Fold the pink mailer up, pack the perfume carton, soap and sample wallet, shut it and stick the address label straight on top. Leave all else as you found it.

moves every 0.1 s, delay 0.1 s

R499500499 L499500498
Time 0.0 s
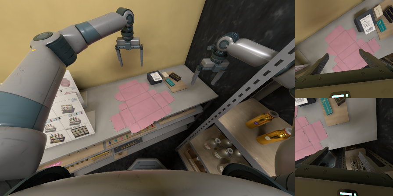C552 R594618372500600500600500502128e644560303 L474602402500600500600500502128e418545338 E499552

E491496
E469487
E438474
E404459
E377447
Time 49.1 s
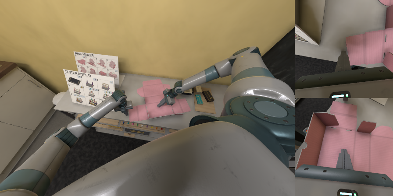C557 R526694351454588492481499598000e614574347 L459694332500600500598500519000e401627270 E474557

L502510501
L505510501500501501500
L506506501
L507502501
L507502501
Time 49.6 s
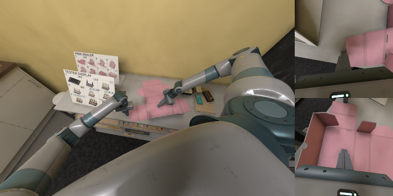C557 R526694352454588492481499598000e615574347 L460696333499600500598501518000e403628271 E474557

L506501500500500499500
L505499500
L505497500
L505494500
L506491500
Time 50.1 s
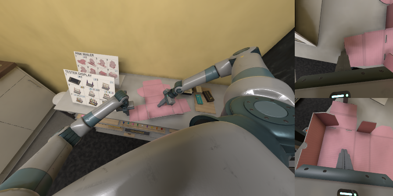C557 R526694351454588492481499598000e615574347 L461696332499600500598501518000e404627271 E474557

L506489501
L508488501
L508486501
L510485501e500493508
L511485501
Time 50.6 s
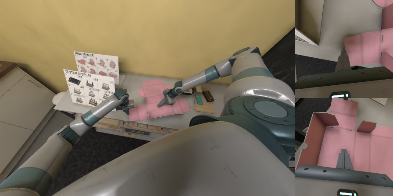C557 R526694351454588492481499598000e615574347 L462690333499600500598501518000e403626273 E474557

L512486502
L514487502
L516490502
L517493502
L520496503
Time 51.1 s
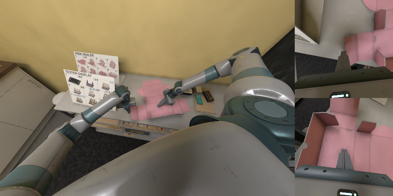C557 R526694352454588492481499598000e615574347 L465685333499600500598501518000e405624276 E474557

L524498503
L529502504501501494500
L529504504501501490500
L527503504502500486500
L526504504503500484500
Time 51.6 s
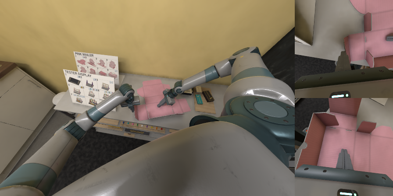C557 R525694351454588492481499598000e614574347 L474683335504600500598496517000e409625277 E474557

L526508504504500482500
L524510504503500483500
L509505501501500494500
L489497497499500507500
L471495494497500519500
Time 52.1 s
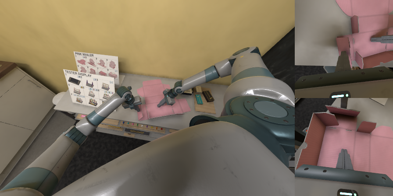C557 R526694351454588492481499598000e615574347 L484685337524597504595475517000e410629273 E474557

L458497492496500524500
L451504491496500518500e486486508
L450511492498500510500e475492495
L463525493e479500487
L484533497
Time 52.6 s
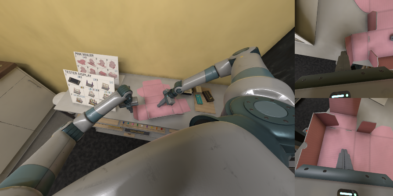C557 R525694351454588492481499598000e614574347 L465686333500600500598500517000e403625274 E474557

L513529502
L532517505
L531506505
hold
L503501501
